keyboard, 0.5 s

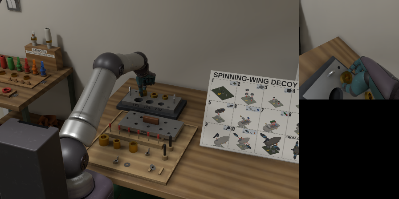R -41 886 1636, 0 100 0, 27 0 96, 21, tips 15 21 124, 15 68 125, 7 45 62, -10 43 56, -22 42 51. Base. Camera 943, -1 49 87, 100 1 0

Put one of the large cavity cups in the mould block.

> d1 x15
